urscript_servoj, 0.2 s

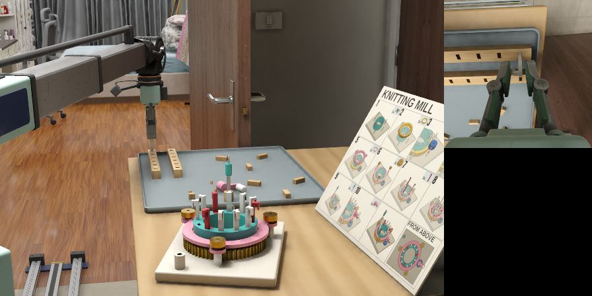R joints -27 92 264 264 0 -92 -113, 928 456 81, 0 0 -100, 63 77 1, 21. Torso joints 666. Base. Camera -260 -863 479, 72 64 -24, 66 -75 -1
servoj([-0.4786, 1.6033, 0.264, 0.264, 0.0022, -1.5981, -1.9761])
rq_move(200)
set_torso([0.666])
set_base([0.000, 0.000, 0.0000])

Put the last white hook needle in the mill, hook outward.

rq_move(255)
set_base([0.000, 0.000, -0.0001])
